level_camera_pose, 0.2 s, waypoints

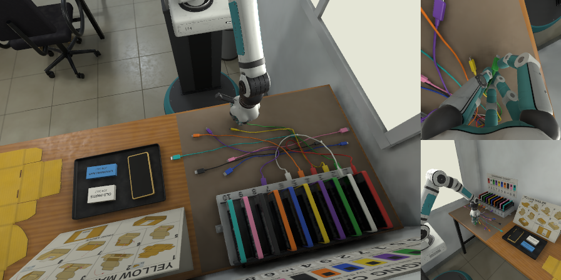R 104 749 400, -4 100 6, 96 2 28, 0, tips 0 -7 150, 31 -10 144, 6 2 150, -4 9 151, -9 -1 151. Base. Camera 1599, -2 92 39, 100 2 0
R526687350496600506596502528000t500500500i500500500m500500500r500500500l500500500 B500500500

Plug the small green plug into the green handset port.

R526684350491599514596505529006t500517491i496501499m487488491r511482489l520505489
